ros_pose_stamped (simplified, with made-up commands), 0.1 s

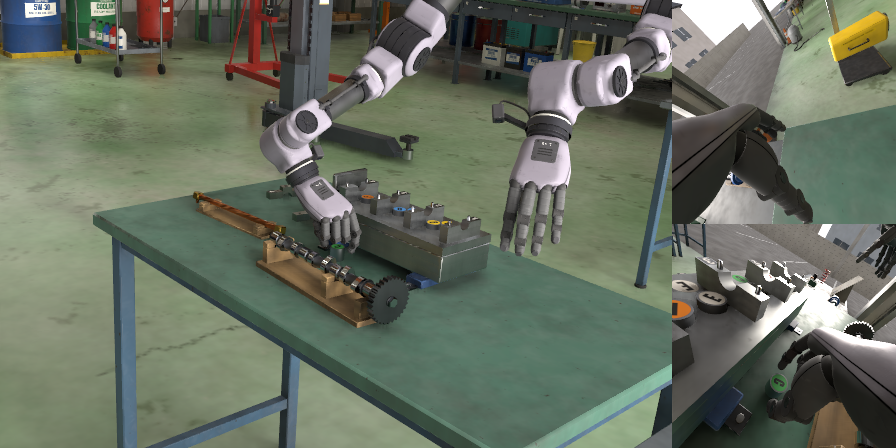R 436 -411 31, -16 7 -98, 35 94 0, 27, tips 15 17 124, 23 76 125, 5 43 74, -11 41 66, -27 38 59. L 706 -47 209, 0 0 -100, -100 0 0, 96, tips 15 12 123, 26 -105 124, 5 -106 125, -16 -106 122, -40 -102 103. Base. Camera 1891 70 609, -90 -30 -33, -34 94 6
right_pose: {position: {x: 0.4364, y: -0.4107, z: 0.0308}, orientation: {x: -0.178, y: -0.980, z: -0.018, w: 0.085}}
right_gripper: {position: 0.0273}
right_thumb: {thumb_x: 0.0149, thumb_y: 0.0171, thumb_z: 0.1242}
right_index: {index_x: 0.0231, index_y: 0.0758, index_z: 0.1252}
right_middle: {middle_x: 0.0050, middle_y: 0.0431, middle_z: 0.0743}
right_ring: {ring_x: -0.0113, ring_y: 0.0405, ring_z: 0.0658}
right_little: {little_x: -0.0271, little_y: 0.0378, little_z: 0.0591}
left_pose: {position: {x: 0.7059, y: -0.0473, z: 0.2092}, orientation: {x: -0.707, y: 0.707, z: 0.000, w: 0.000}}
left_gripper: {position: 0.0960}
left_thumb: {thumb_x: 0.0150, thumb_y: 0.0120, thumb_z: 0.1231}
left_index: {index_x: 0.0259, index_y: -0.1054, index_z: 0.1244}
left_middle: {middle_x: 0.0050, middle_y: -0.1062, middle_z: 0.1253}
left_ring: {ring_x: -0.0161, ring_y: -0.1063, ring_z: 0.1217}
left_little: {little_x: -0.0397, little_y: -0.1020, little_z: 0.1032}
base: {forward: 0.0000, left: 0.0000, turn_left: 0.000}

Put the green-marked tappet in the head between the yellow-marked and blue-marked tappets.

right_pose: {position: {x: 0.4369, y: -0.4111, z: 0.0285}, orientation: {x: -0.178, y: -0.980, z: -0.017, w: 0.085}}
right_gripper: {position: 0.0162}
right_thumb: {thumb_x: 0.0149, thumb_y: 0.0242, thumb_z: 0.1242}
right_index: {index_x: 0.0221, index_y: 0.0648, index_z: 0.1251}
right_middle: {middle_x: 0.0050, middle_y: 0.0430, middle_z: 0.0741}
right_ring: {ring_x: -0.0115, ring_y: 0.0405, ring_z: 0.0659}
right_little: {little_x: -0.0272, little_y: 0.0380, little_z: 0.0586}
left_pose: {position: {x: 0.7055, y: -0.0473, z: 0.2090}, orientation: {x: -0.707, y: 0.707, z: 0.000, w: 0.000}}
base: {forward: 0.0001, left: 0.0001, turn_left: 0.000}
